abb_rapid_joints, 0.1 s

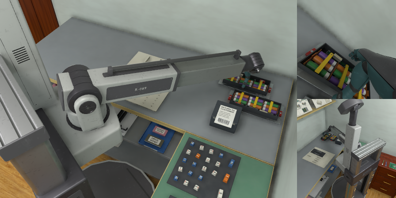R joints 13 79 309 28 -53 -51, 895 -119 39, -1 0 -100, 90 43 -1, 93, tips 15 -21 116, 22 115 112, 4 117 116, -12 117 112, -28 112 91. Torso joints 692. Base. Camera -142 -660 1030, 40 55 -73, 80 -60 -2
MoveAbsJ [13.5,78.9,308.9,28.3,-52.5,-50.7], vmax, fine, tool0;
g_MoveTo 93.1;
Set_thumb [14.9,-21.4,115.8];
Set_index [21.5,115.4,111.9];
Set_middle [3.9,116.5,115.7];
Set_ring [-12.3,117.2,112.1];
Set_little [-28.4,112.1,90.5];
Set_torso [691.8];
Set_base [0.0,0.0,0.0];

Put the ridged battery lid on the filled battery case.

MoveAbsJ [13.3,80.9,297.9,27.5,-54.1,-49.4], vmax, fine, tool0;
Set_thumb [15.4,-21.6,115.6];
Set_index [21.5,115.4,112.0];
Set_middle [3.8,116.3,116.3];
Set_ring [-12.7,117.6,111.8];
Set_little [-28.4,112.4,90.6];
